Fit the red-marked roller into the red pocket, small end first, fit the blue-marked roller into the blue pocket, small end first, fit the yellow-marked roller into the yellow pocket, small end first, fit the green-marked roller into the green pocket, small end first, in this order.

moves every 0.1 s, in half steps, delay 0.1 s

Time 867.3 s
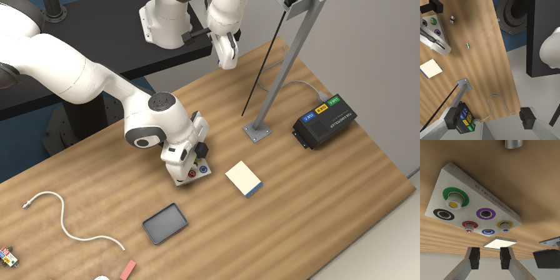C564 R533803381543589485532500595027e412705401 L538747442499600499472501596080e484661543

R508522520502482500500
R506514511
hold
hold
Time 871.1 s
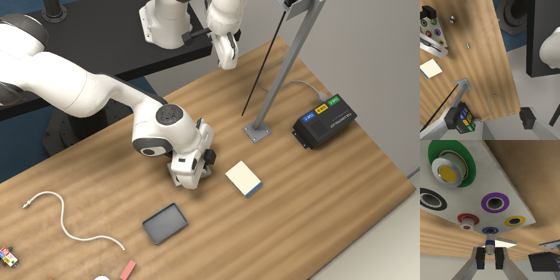C564 R538806375544589488527500596013e414714397 L538747442499600499472501596080e484661543

R500512500498502500500
R500510500
R500510500500500500500
R500512498
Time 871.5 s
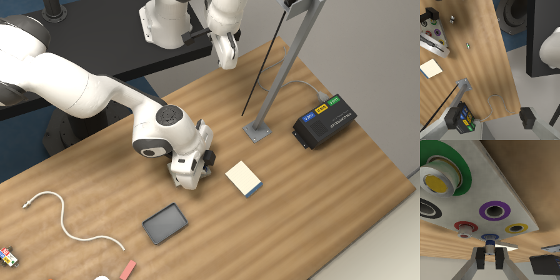C564 R538808375544589487528500596013e414716398 L538747442499600499472501596080e484661543

R500512500
R500510500
hold
hold
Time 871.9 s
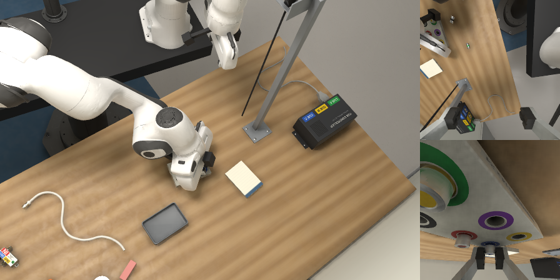C564 R538811375544589487528500596013e415717398 L538747442499600499472501596080e484661543

R500500500500500500514
hold
hold
hold
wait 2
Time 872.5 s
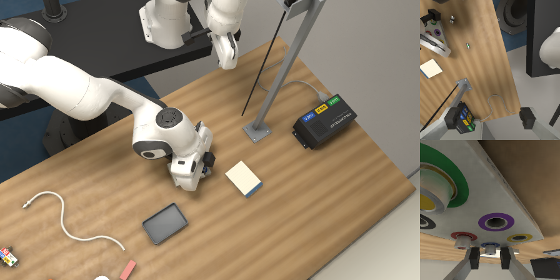C564 R538811375544589487528500596027e415717398 L538747442499600499472501596080e484661543

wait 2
R496478501
R487458501
R461454500500502502500e474434488
R430472501501504504500
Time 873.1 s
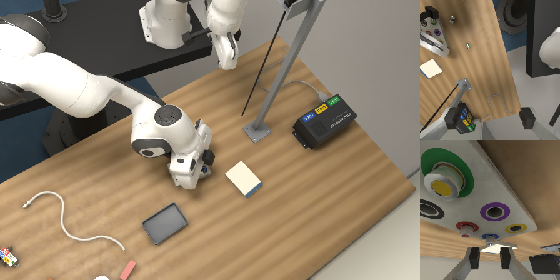C564 R536805375544589487528500596027e412709397 L538747442499600499472501596080e484661543

R416488502501504504500
R419502505503502505500
R440520503
R463526500
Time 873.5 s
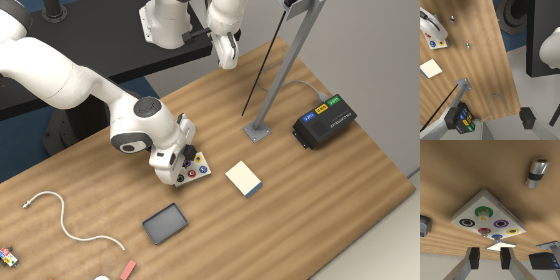C564 R519803375542590487531500595027e406696396 L538747442499600499472501596080e484661543

R485520503
R496506501500500502500
hold
hold
